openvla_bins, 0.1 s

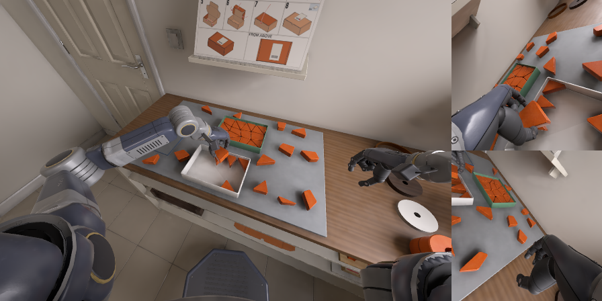R 406 76 465, 0 64 77, -9 -76 64, 21, tips 15 21 124, 15 72 126, 6 44 74, -10 40 66, -22 39 59. L -23 1 621, 0 64 77, -75 51 -42, 28, tips 15 -17 124, 15 -74 125, 6 -45 63, -10 -43 56, -22 -42 51. Base. Head 5 50. Camera 577, 0 -64 -77

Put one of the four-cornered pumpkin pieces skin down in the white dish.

128 128 128 128 128 128 55 128 128 128 128 128 128 128 128 128 128 128 128 128 128 128 112 126 130 128 119 117 33 128 128 128 128 128 128 128 128 128 128 128 128 128 128 128 128 128 128 128 128
